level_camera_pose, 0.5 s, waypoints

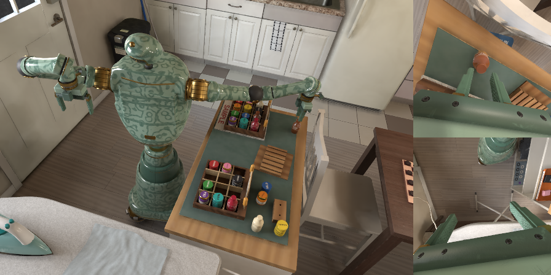R -497 812 956, 0 100 0, 99 0 -11, 110. L 585 1020 1231, -1 100 -2, 3 -2 -100, 35. Base. Camera 1149, 5 70 71, 100 -6 0
R376703489500600500599500489110 L646755558499600498503498400035 B500500500

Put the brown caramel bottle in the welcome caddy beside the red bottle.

L647759558500600500504500400031
